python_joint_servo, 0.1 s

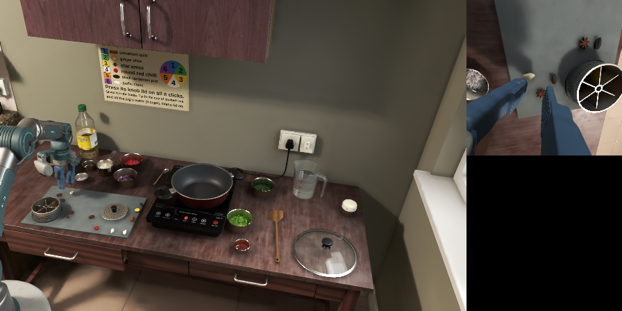R joints 13 57 62 5 68 -62, 693 -140 70, -12 11 -99, -72 68 16, 29. Torso joints 118. Base. Camera -802 -441 1142, 81 -24 -54, -25 -97 5
arm.servo_j([0.235, 1.000, 1.089, 0.082, 1.190, -1.087])
arm.gripper.move(0.029)
torso.move(0.118)
base.move(0.000, 0.000, 0.000)

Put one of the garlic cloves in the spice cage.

arm.servo_j([0.239, 1.074, 0.992, 0.060, 1.215, -1.198])
